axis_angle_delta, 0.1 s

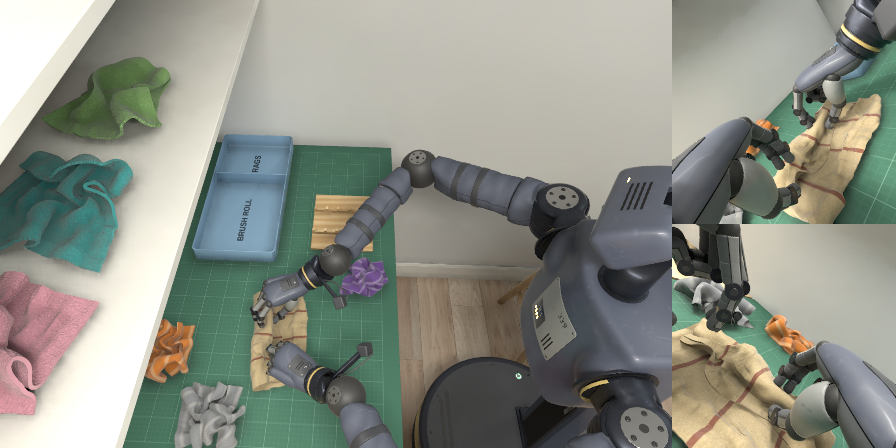R 695 -86 808, 38 21 -90, 83 35 44, 21, tips 15 30 124, 24 66 125, 7 66 125, -10 41 65, -22 40 59. L 639 32 840, 32 -26 -91, -76 51 -41, 23, tips 15 -28 124, 24 -66 125, 6 -66 125, -10 -40 66, -22 -39 60. Base. Camera 513 447 1840, 3 -63 -78, -100 -4 0

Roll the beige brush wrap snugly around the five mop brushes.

right position: -0.3 0.0 -0.1; rotation: 0.06 0.09 -0.99 0.4; gripper: 2.1; thumb: 0.0 -0.2 0.0; index: 0.0 0.1 0.0; middle: 0.0 0.1 0.0; ring: 0.0 0.0 0.0; little: 0.0 0.0 0.0
left position: 0.0 0.0 0.0; gripper: 2.4; thumb: 0.0 -0.1 0.0; index: 0.0 0.0 0.0; middle: 0.0 0.0 0.0; ring: 0.0 0.0 0.0; little: 0.0 0.0 0.0
base: 0.0 0.0 0.0
